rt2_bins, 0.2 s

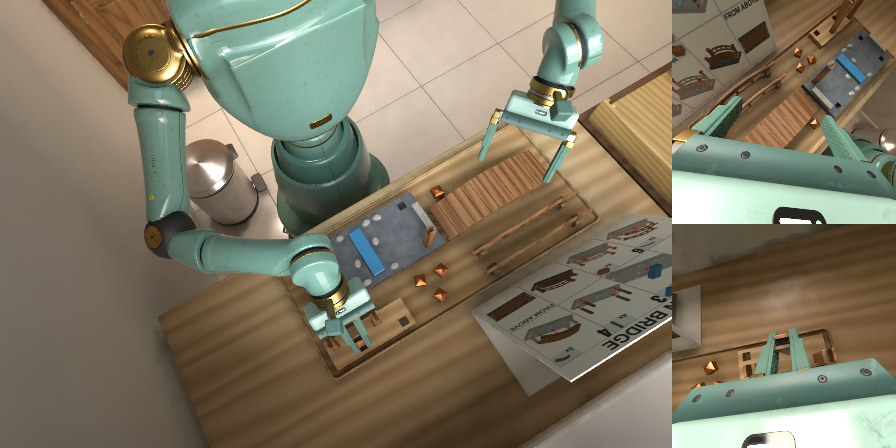R 656 -155 122, 66 3 -75, 4 -100 0, 16. L 512 250 203, 39 -48 -79, -78 -62 -1, 110. Base. Camera 715 -136 923, -34 6 -94, 45 89 -11

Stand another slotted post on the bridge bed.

0 100 126 138 116 141 129 255 128 128 128 128 128 128 0 128 128 128
